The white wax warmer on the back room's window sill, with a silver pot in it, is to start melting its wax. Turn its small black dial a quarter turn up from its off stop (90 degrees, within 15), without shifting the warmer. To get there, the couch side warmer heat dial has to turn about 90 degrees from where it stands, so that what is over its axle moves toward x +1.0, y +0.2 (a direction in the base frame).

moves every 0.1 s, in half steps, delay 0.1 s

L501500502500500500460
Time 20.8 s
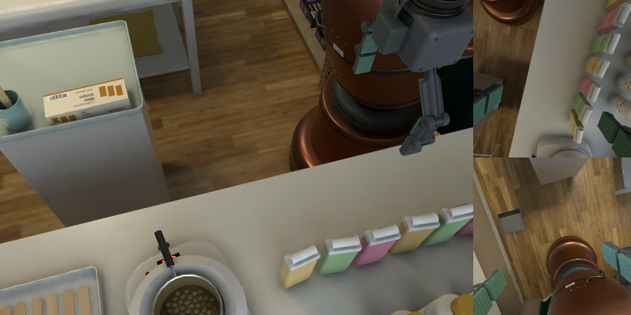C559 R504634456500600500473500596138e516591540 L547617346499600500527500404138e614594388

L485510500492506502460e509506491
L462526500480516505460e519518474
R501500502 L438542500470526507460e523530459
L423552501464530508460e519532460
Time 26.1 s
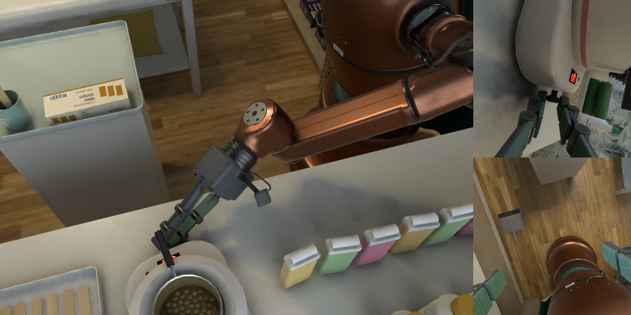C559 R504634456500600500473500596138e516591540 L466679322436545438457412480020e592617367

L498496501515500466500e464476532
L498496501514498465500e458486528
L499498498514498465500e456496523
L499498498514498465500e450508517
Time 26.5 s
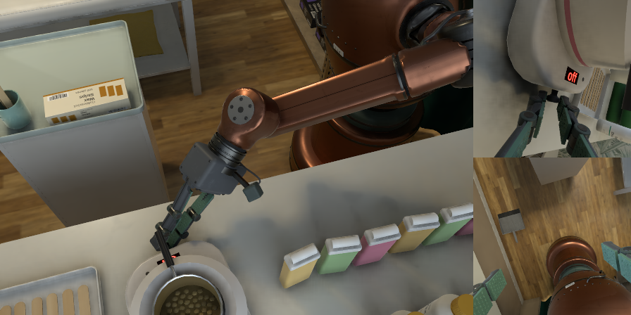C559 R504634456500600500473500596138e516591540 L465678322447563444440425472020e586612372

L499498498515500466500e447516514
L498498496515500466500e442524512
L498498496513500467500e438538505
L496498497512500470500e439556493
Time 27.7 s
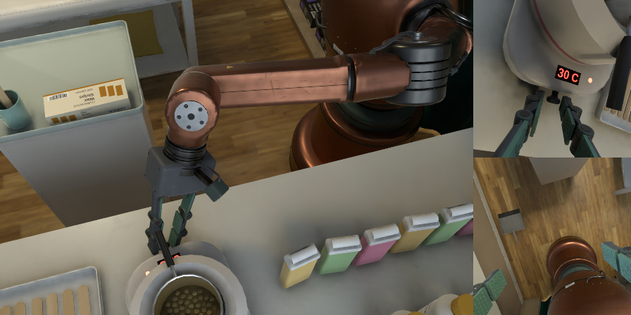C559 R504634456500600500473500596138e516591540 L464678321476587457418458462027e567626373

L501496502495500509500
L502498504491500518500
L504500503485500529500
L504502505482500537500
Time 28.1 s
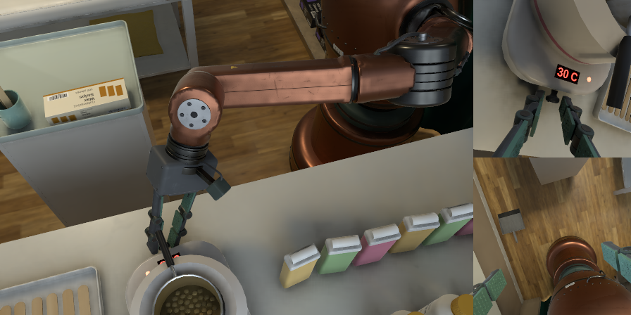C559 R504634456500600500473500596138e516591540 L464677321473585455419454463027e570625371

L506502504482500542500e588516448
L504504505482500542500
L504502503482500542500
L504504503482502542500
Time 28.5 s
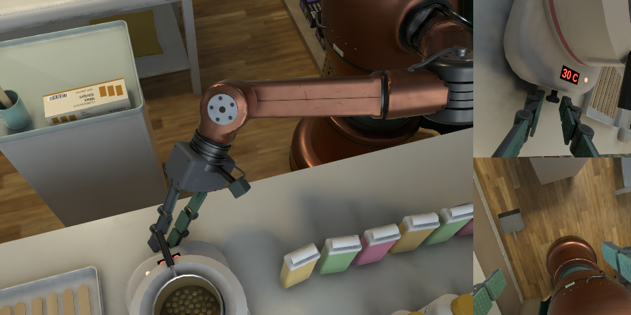C559 R504634456500600500473500596138e516591540 L465678322456572446432434468027e584627364

L504502503482502542500
L505504502482502542500
L503504501483502539500
L503504501484502536500
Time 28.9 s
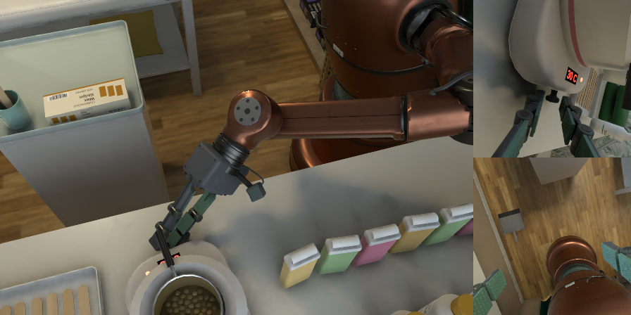C559 R504634456500600500473500596138e516591540 L466678322441554440449417476027e593631358

L501502502486502531500e517514490
L501502502488500526500
L501500502492500517500
L501500502
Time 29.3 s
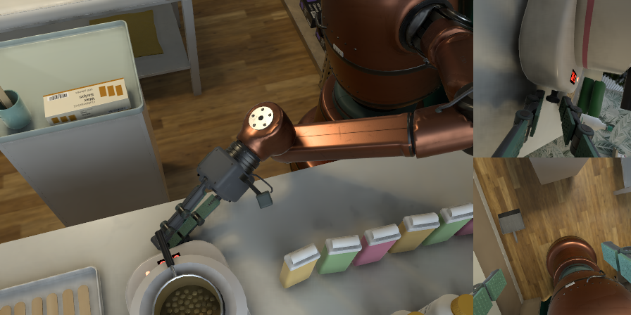C559 R504634456500600500473500596138e516591540 L466679322432536436465408484027e597635356

hold
hold
hold
L500498500500500500473
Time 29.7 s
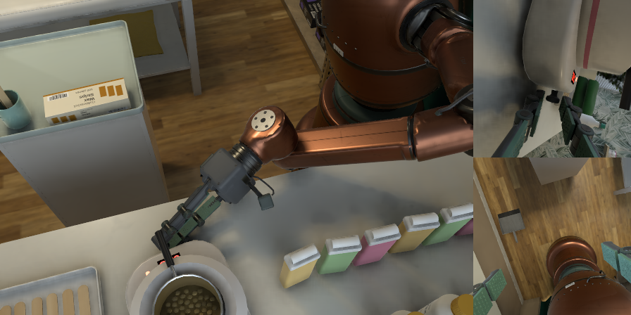C559 R504634456500600500473500596138e516591540 L466679322431533436469406485027e597635356

hold
hold
hold
hold
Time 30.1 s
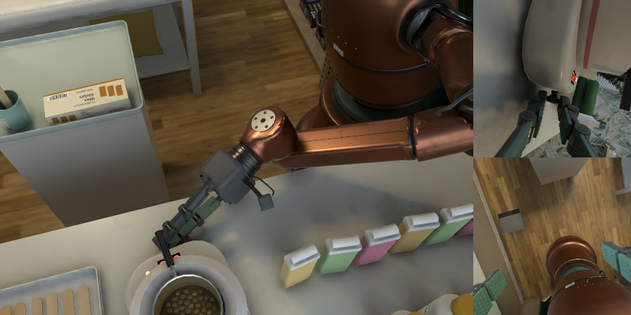C559 R504634456500600500473500596138e516591540 L466679322431533436469406485020e597635356

hold
hold
L499498503503500492500
L499496503508500483500
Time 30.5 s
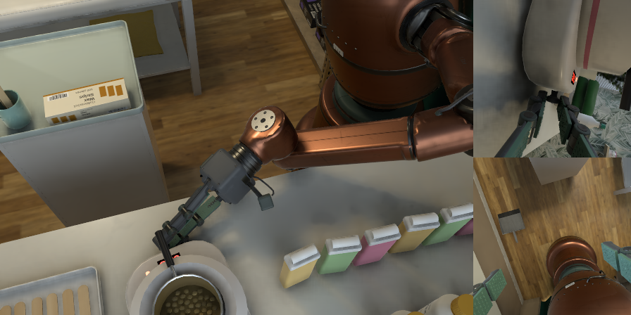C559 R504634456500600500473500596138e516591540 L466679322431533436469406485020e597635356

L498496501511500473500
L498496501514500469500
L498494501515500466500
L498494501517500466500
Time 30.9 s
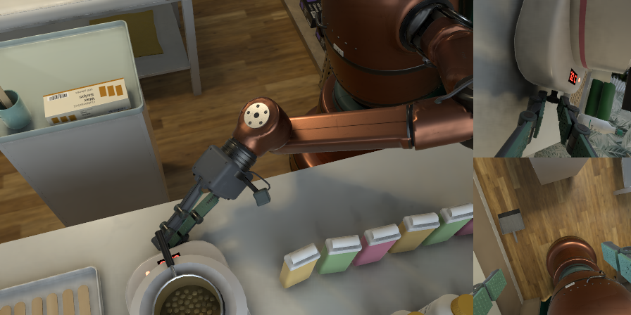C559 R504634456500600500473500596138e516591540 L466679322437548439455413479020e596632357

L498494501516500464500
L498496501516500464500
L496496502516500464500
L496496500515498462500
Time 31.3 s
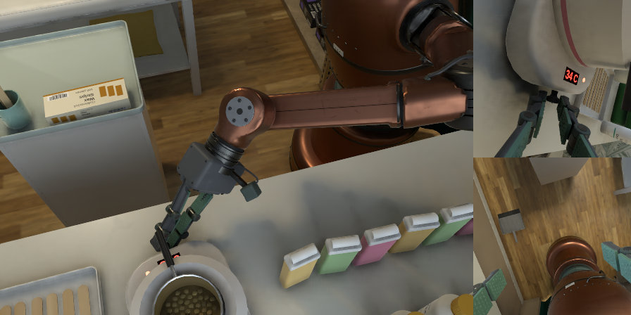C559 R504634456500600500473500596138e516591540 L465678322449566445437428471020e589626362

L496496500517498461500
L496496500515498462500
L496496500515500466500
L496496500513500472500e428528525
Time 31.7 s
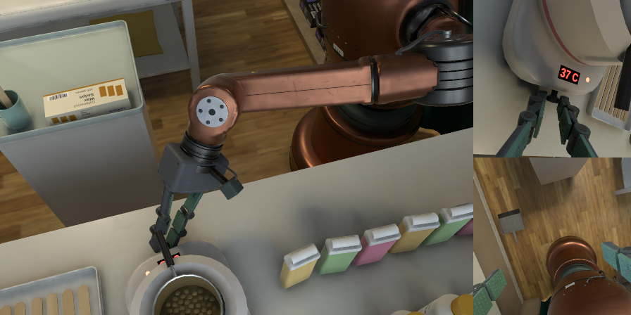C559 R504634456500600500473500596138e516591540 L465677322466581453423447464020e577622369

L497498499510500478500e447542509
hold
L502498499
R501498502
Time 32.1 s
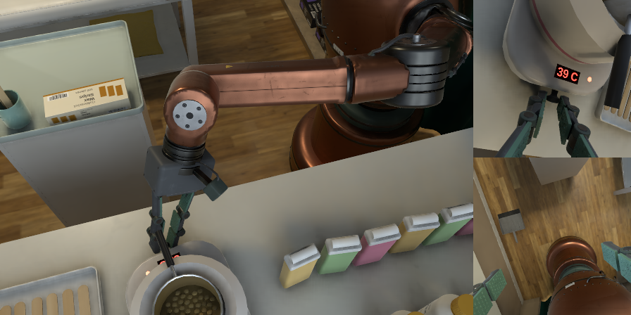C559 R504634456500600500473500596138e516591540 L464677322476587457417459462020e567626373

L502500499
hold
L500500500500500500510
L500500500500500500507
hold
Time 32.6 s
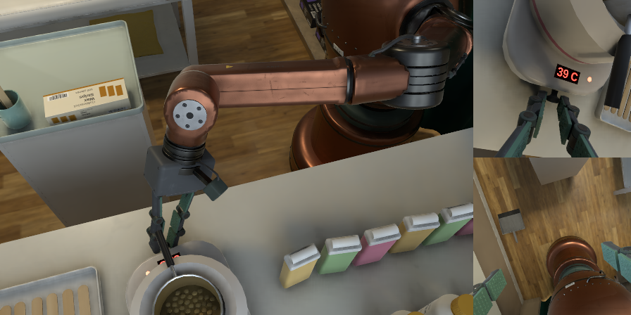C559 R504634456500600500473500596138e516591540 L464677322476587457417459462022e567627373

hold
L501494502
L502486510
L505476520498500501500
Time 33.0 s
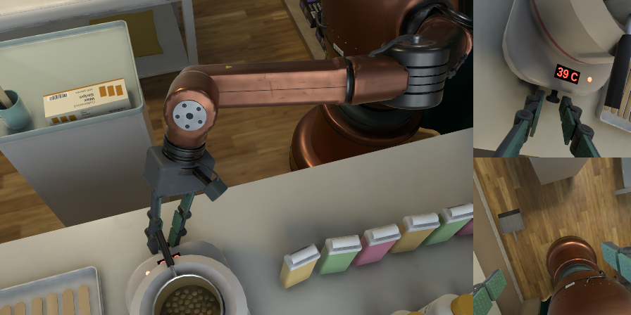C559 R504634456500600500473500596138e516591540 L464677321476587457417459462027e566627373

L507460539494498505500
L508448556490498511540
L510442573485496516540
L513442584482494519540
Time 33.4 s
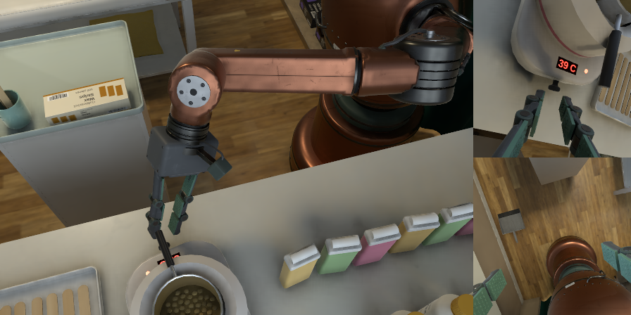C559 R504634456500600500473500596138e516591540 L465671328473585454419454463029e570624372

L511452585481494520540
L509466575482494517536e532486494
L505482548488496512500
L503492525
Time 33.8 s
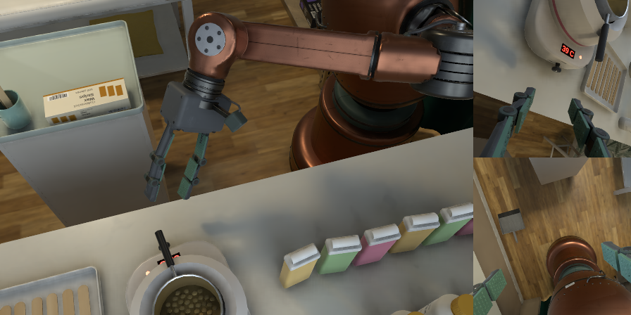C559 R504634456500600500473500596138e516591540 L467663341466576444426442466061e578619371

hold
hold
hold
hold
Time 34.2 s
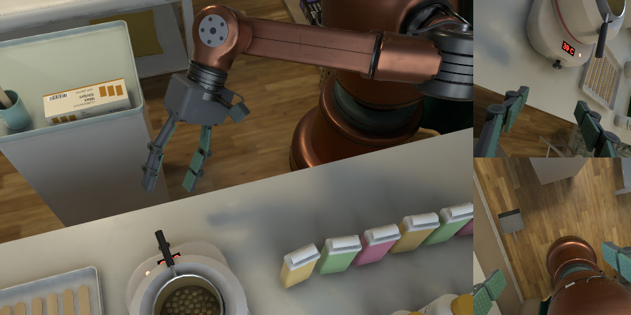C559 R504633456500600500473500596138e516591540 L467663343465574443427440466075e579619370

hold
hold
hold
hold
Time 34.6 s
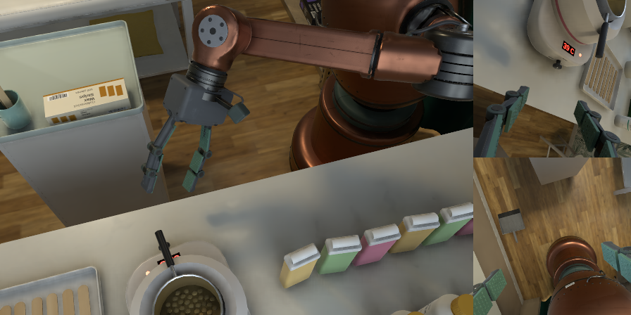C559 R504634456500600500473500596138e516591540 L467663343465575443427440466075e579619370

hold
hold
hold
hold
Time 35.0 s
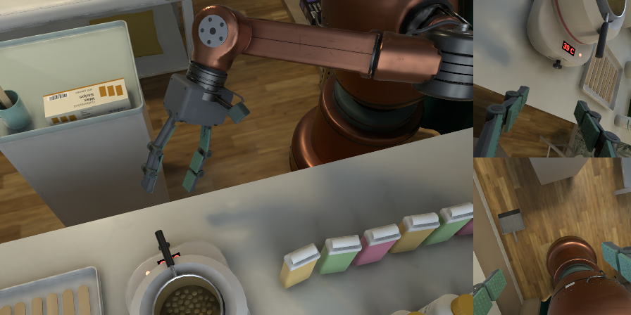C559 R504634456500600500473500596138e516591540 L467663343465575443427440466075e579619370

done
